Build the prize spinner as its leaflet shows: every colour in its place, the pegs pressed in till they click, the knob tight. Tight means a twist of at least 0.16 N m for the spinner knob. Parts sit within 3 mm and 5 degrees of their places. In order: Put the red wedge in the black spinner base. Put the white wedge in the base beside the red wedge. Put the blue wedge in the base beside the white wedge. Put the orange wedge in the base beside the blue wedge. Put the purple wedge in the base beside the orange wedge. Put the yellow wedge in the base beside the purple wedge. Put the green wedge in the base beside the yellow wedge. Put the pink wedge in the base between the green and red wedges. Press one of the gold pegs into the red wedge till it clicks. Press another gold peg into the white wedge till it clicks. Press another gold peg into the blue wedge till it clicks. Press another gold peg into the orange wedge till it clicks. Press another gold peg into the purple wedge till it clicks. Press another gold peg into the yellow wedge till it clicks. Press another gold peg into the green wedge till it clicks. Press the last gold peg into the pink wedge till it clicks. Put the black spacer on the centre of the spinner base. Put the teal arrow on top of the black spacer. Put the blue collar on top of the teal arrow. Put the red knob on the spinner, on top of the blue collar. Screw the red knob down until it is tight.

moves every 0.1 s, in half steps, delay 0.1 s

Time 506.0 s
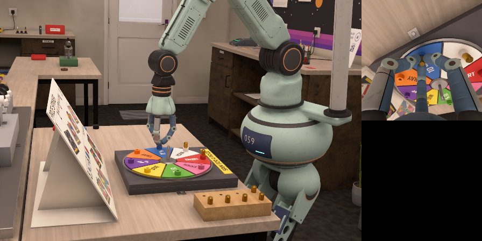C515 R490602595499600500575500433007t500490645i510506645m490506645e537470617

hold
R500498500t500509495i487493492m513493492
R500500500t500499500i499500500m501500500
R500498500t500498500i502501500m498501500
R502494499t500496500i503502500m497502500
R505474497m497502499
R512456489i502501500m498501500
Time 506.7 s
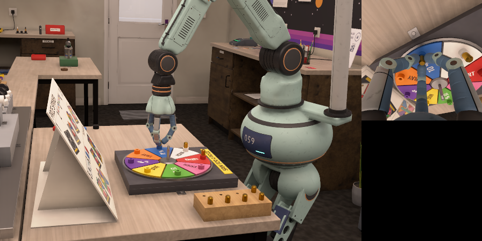C515 R490601595499600500575500433012t500487646i513507646m487507646e537469617

R533454461t500498500i502501500
R556460432500498500500t500497501m498501501
R571472414500496500500i502501501
R579484407t500498501
R581492404501496497500
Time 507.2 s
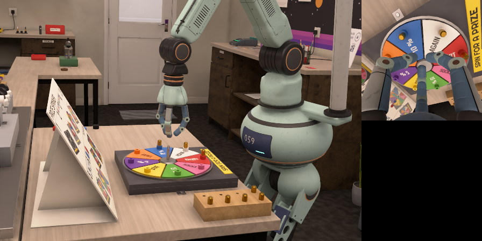C515 R501591582499600500575501434019t500482646i515509646m485509646e548463615

R581496404499496498500t500499500
R579500405499496498500
R579502405499496498500
R578506403
R579508405499496498500
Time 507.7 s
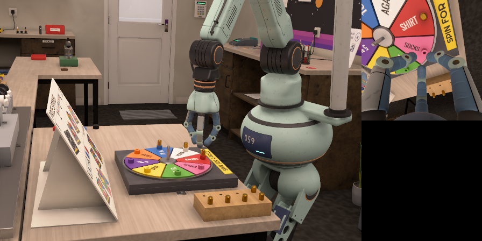C515 R523590555499600500578501437021t500481646i516509647m484509646e557464604

R581512404
R579514405498496501500
R578518406
R574520412499498498500
R559518430499498498500
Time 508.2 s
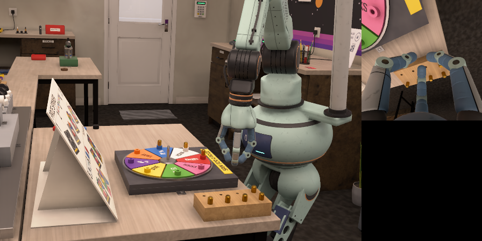C515 R545593530499600501579501439021t500481646i516509647m484509646e565471589

R540516452
R520508475
hold
R500500500
hold
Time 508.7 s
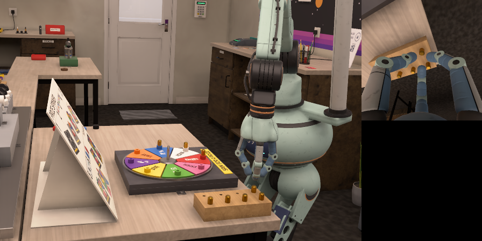C515 R554596518499600500580501440021t500481646i516509647m484509646e569477581

hold
hold
R499514498
R499530498
R499536498
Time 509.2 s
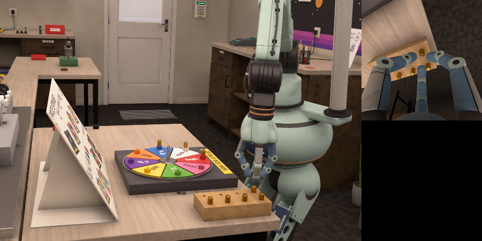C515 R554598518499600500580501440021t500481646i516509647m484509646e569477581

R500534500t500505500i495498500m503498501
R500524500
R500516500t500505500i495497500m504498500
Rt500505500i496497500m505497500
Rt500503499i496497498m505497498
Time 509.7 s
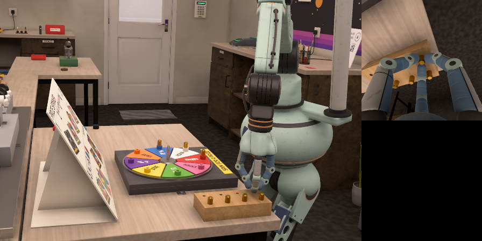C515 R554605518499600500580501440012t500486647i512507647m487507647e568481578

Rt500506496i490494494m510495494
Rt500510494i486492491m513492491
hold
hold
R500478500t500510495m513493492
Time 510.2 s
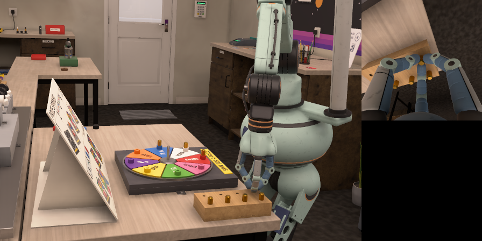C515 R554605518499600500580501440008t500488646i510505646m489506646e568482578

R500454500i486493492
R498440504i486493491
R489440509t500511495m514492492
R460452532t500512494i485492490m515492491
R430466555500502500500
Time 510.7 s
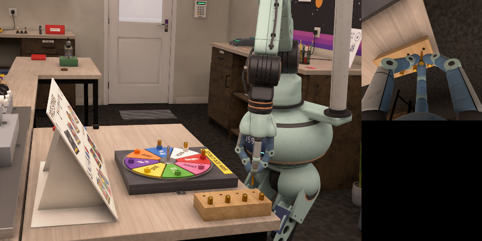C515 R552592519499600500580500440008t500488646i510506646m489506646e569475583

R410478572500504500500i484491490m516491490
R402488578500504500500
R400494579t500513493i483490489m517490489
R398496580500504500500
R398498580
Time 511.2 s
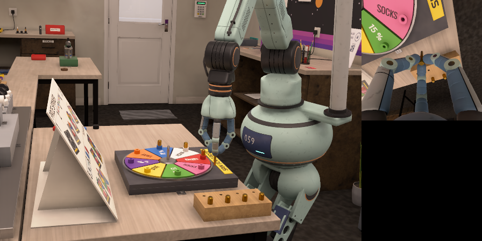C515 R527588539500600499578500438007t500488646i510505646m489506646e559468595

R397500581503504501500i483491489
R398500580
R398500580501502502500
R400502579501504502500
R398504580
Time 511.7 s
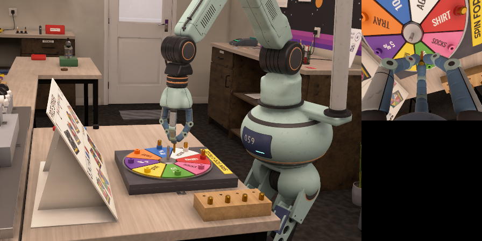C515 R499588562500600499576500436007t500488646i510506646m489506646e548468605

R400508579500502500500
R404508575500504500500
R425510558
R451512539
R477508520
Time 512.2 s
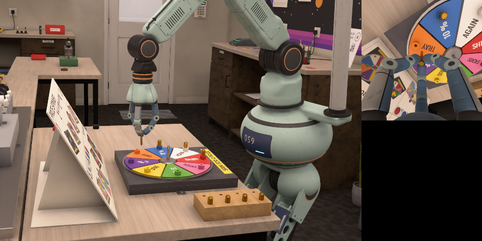C515 R475590580500600499575499433007t500488646i510506646m489506646e535473613

R492502507
hold
R501500497501500502500
hold
hold
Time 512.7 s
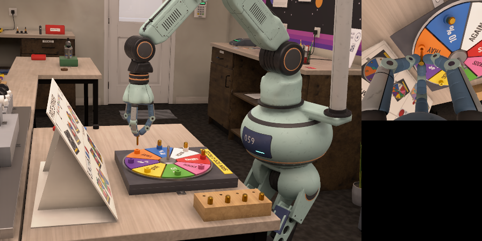C515 R473591582500600500575500433007t500488646i510506646m489506646e533474614

hold
R500510500t500518490i478487485m522487484
R500520500t500519489i477487483m524486483
R500522500m524486482
R499518498i477486483
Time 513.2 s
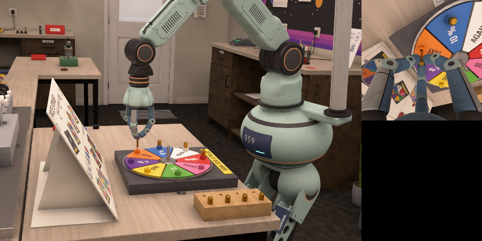C515 R474594582500600500575500433007t500489646i509505646m490506646e533475613

R500522500
R500528500
R500532500
R500534500
R501532502
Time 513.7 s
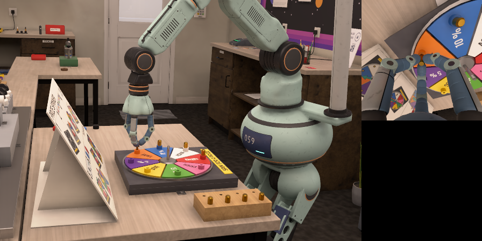C515 R473600582499600500575501433006t500489645i510505645m490506645e530479612

R500532500
R500522500
Ri476486482
R501512502
R501504502
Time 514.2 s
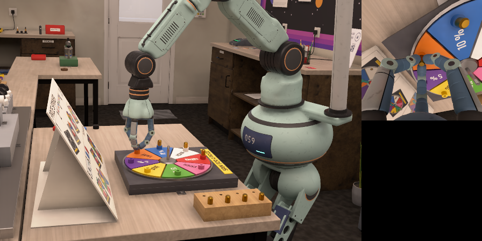C515 R473602582499600500575501433006t500489645i509505645m490506645e529480611

R501498502
R500494500
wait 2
R500498500t500514492i481489487m519489487
R500500500t500505498i493496497m507496497
Rt500499500i501500500m499500500
R500494500t500497500i502501500m497501500
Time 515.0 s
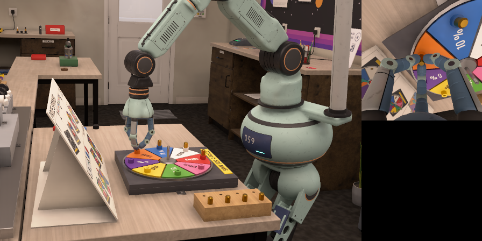C515 R473602582499600500575501433008t500488646i510506646m489506646e530480611

R502480496t500496499i503502499m497502499
R509464488
R527464459t500498500i503502500
R544472427t500498501i503502501m498501501
R557484406t500498501m498501501
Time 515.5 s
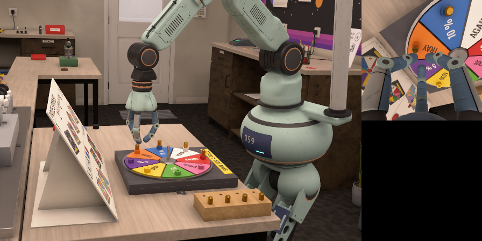C515 R477595575499600500575501433017t500483645i514508646m486508645e533476611

R562490398t500498501i502501501m498501501
R563494396
R565496395
R565500395
R564502397
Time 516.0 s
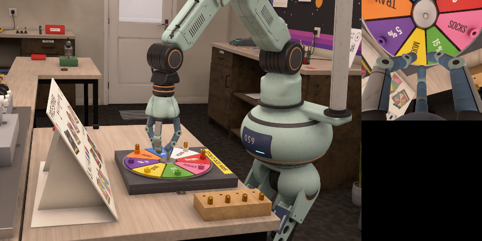C515 R494593548499600500575501433021t500481646i516509647m484509646e542477599

R565502395
R563504396
R563506396
R564508397
R562510398
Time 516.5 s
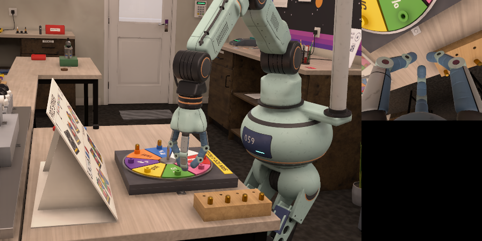C515 R512594519499600501575501433021t500481647i516509647m484509646e549485584

R560510402
R548510422
R534508446
R517504472
hold
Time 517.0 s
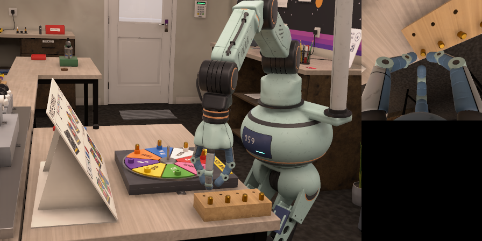C515 R525596499499600500575501433021t500481647i516509647m484509646e556498572

hold
hold
hold
R498516501
R498532501
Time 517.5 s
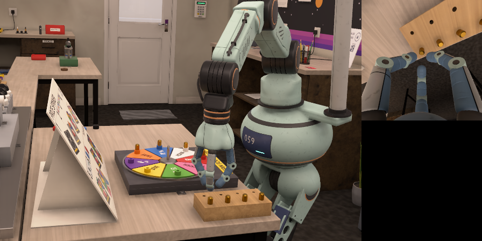C515 R525596498499600500575500433021t500481647i516509647m484509646e556499571

R500538500
R500534500t500505500i495498500m504498500
R500526500
R500514500t500505500i495497500m504498500
R500506500t500505500i496497500m504498500
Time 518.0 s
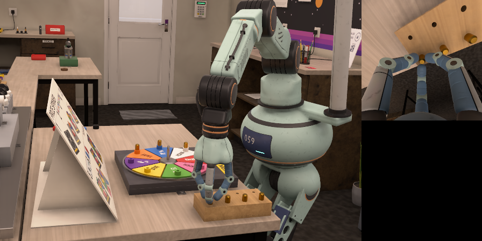C515 R524604498499600500575500433013t500486647i512508647m487507646e555503570

Rm504498500
Rt500504498i493496496m506497497
Rt500509494i487492491m512493492
Rt500512492i483490488m516491489
hold
R500496500
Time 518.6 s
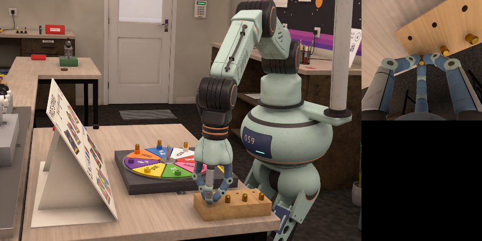C515 R524605498499600500575500433008t500488646i510505646m489506646e555504570

R500480500
R500460500
R499444503
R493438508
R472448532500502500500
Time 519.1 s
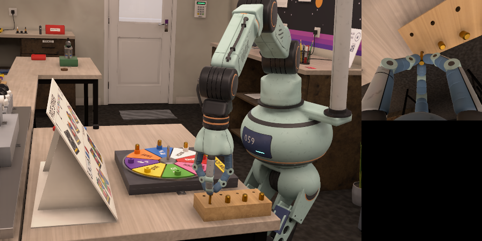C515 R524597498499600500575500433007t500488645i510505646m489506646e556499571

R448464559
R431478578500504500500
R424486589
R421492593502504499500
R420496594502504499500t500512494i483491489m516492490
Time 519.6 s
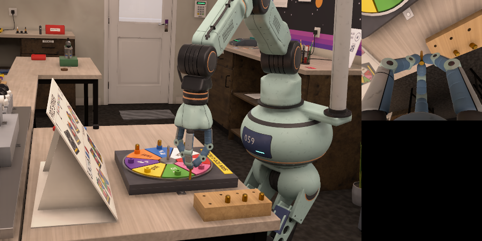C515 R510588515499600499573500432007t500488645i510505646m489506646e550487582

R420498594500504500500
R420500594500504500500
R421502593
R421504593503504501500
R422506590501504502500
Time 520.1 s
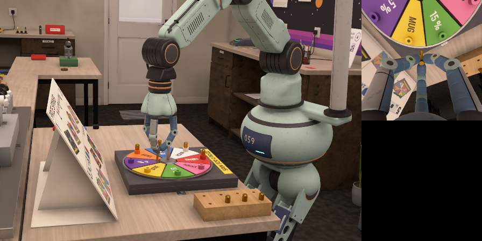C515 R489588540500600499571499429007t500488646i510505646m489506646e540482595

R426510585501504502500t500513493m517491489
R442512567
R461512545
R482508521500502500500i482491489
Rt500511495i485493491m514493491
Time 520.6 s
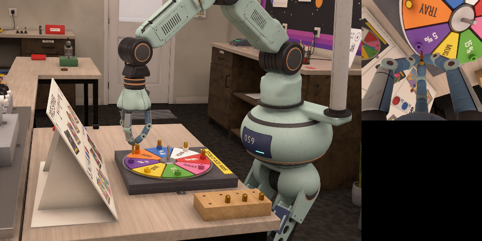C515 R472590559500600500569500427007t500489646i510505646m489506646e532483603

R500500500t500508496i488494493m512494493
hold
hold
hold
R502510499t500512494i484491490m516492490
R501518497t500513493i483491489m517491489
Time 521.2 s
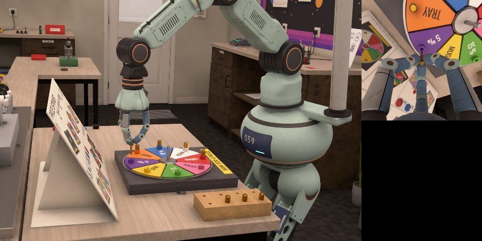C515 R471591561500600500568500427008t500488646i510506646m489506646e531483604

R501520497
R502520499i482491489
R500524500
R500528500
R500532500
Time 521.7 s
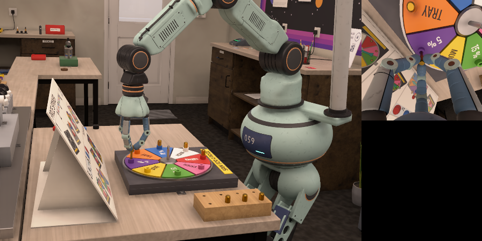C515 R471596560500600500568500427007t500489646i510506646m489506646e530486603

R501538502t500514492i480489486m520490487
R500534500t500516491i478488484m522489485
R501538502t500518489i476486482m524487483
R500530500
R502520499
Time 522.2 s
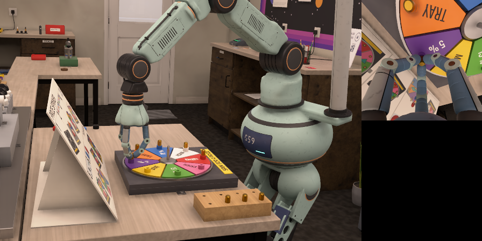C515 R471602560499600499568500427006t500490645i510506645m490506645e528489601

R502512499
R500504500
R500498500
R500494500
Rt500516491i479488485m521489486
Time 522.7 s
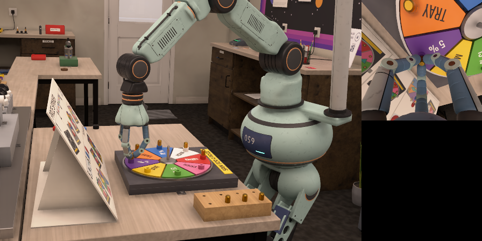C515 R471602560500600500568500427006t500489645i510506645m490506645e529489602

Rt500513493i482489488m518490489
Rt500515491i479488485m520489486
Rt500517490i477487483m523487484
Rt500514492i481489487m519490488
R500498500t500505498i493496497m507496497
R500500500t500499500i501501500m499501500
Rt500497500i503502500m497502500
R502496499t500496499i503502499m497502499
R505478497t500497500
R515464489i502501500m498501500
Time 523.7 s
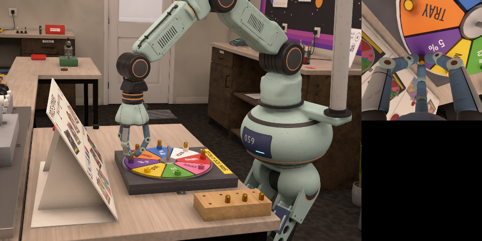C515 R471601560500600500568500427014t500485645i513508646m486507645e529488602

R540464466t500498501i503501501m498501501
R567474439t500498501i502501501m498501501
R582482422t500498501i502501501
R591490417m499501501
R592496416t500499500
